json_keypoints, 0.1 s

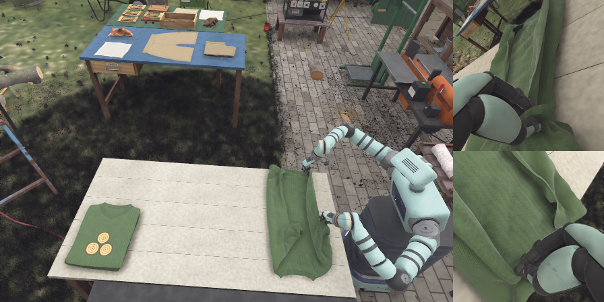R 616 -208 62, -31 -1 -95, 95 1 -31, 0, tips 11 47 98, 18 41 103, 7 51 107. L 589 155 87, 0 0 -100, -58 81 0, 0, tips 13 -38 103, 19 -48 105, 4 -44 104. Base. Camera 1108 909 1372, 1 -69 -73, -100 -6 4
{"right": {"points": [653.0, -206.3, 176.1, 606.8, -207.6, 64.9, 625.8, -207.4, 58.8], "thumb": [10.8, 46.6, 98.3], "index": [18.2, 41.4, 102.9], "middle": [7.3, 50.6, 106.6]}, "left": {"points": [589.0, 155.2, 206.9, 583.3, 163.0, 86.9, 595.0, 146.8, 87.0], "thumb": [13.1, -37.8, 102.8], "index": [19.1, -47.8, 105.4], "middle": [3.9, -44.1, 104.5]}, "base": [0.0, 0.0, 0.000]}

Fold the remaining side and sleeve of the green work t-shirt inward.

{"right": {"points": [647.1, -207.8, 177.8, 602.1, -209.0, 66.2, 621.2, -208.8, 60.2], "thumb": [17.9, 68.5, 82.2], "index": [15.8, 23.3, 90.6], "middle": [4.4, 34.0, 97.1]}, "left": {"points": [575.8, 153.3, 200.3, 570.2, 161.3, 80.3, 581.5, 144.7, 80.3], "thumb": [18.3, -71.6, 79.5], "index": [15.3, -19.9, 89.3], "middle": [4.2, -32.4, 97.9]}, "base": [-0.1, 0.0, 0.000]}
